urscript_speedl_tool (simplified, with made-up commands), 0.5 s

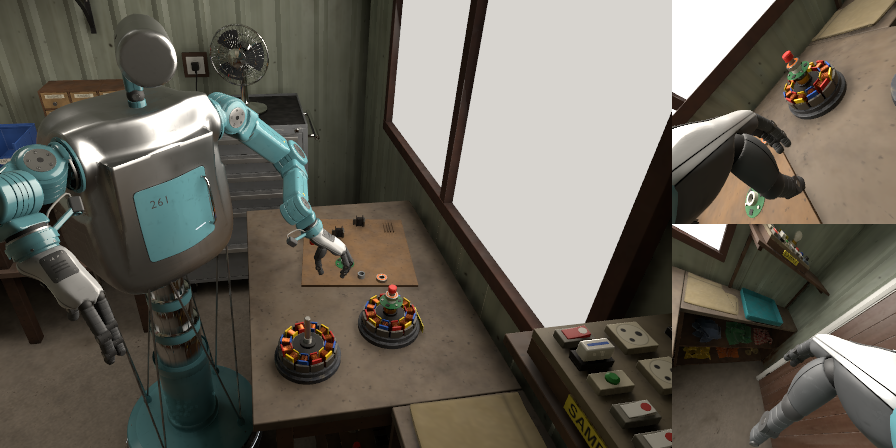R -344 523 513, 0 100 0, 79 0 -61, 96, tips 15 -12 123, 21 106 124, 4 106 125. L 9 875 1113, 0 100 -1, -100 0 6, 47, tips 14 -16 124, 24 -78 125, 7 -78 125. Base. Camera 960, 1 54 84, 100 -2 0

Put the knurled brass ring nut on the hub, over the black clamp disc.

right: speedl(in_tool([0.000, 0.000, 0.000, 0.00, 0.00, 0.00]), a=5)
right: rq_move(0)
right: set_thumb([0.000, 0.000, 0.000])
right: set_index([0.000, 0.000, 0.000])
right: set_middle([0.000, 0.000, 0.000])
left: speedl(in_tool([-0.297, -0.007, 0.034, 0.01, 0.01, -1.05]), a=5)
left: rq_move(131)
left: set_thumb([0.000, 0.000, 0.000])
left: set_index([0.000, 0.000, 0.000])
left: set_middle([0.000, 0.000, 0.000])
set_base([0.000, 0.000, 0.000])
